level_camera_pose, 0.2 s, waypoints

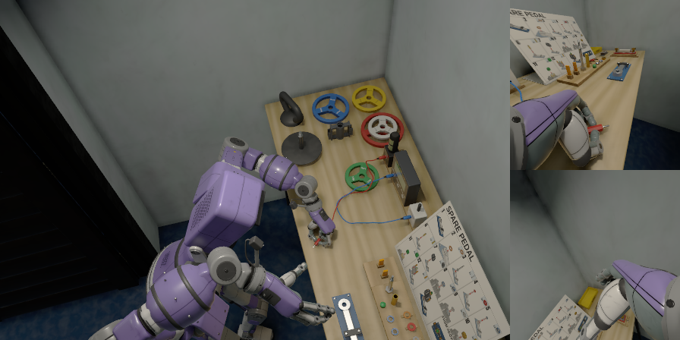R -4 1111 405, 69 62 38, 43 7 -90, 96, tips 15 -12 123, 21 106 124, 4 106 125, -13 107 122. L 12 1723 799, -26 89 -38, -82 0 57, 1, tips 18 -34 106, 19 -56 108, 7 -43 70, -10 -41 62. Base. Camera 2575, -11 83 55, 99 13 0
R499778351569562538543507410096t500500500i500500500m500500500r500500500 L503931450474589462418500557001t500500500i500500500m500500500r500500500 B500500500

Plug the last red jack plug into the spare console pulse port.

L505928451477589460414500551000t500497498i501504498m500500497r500500497
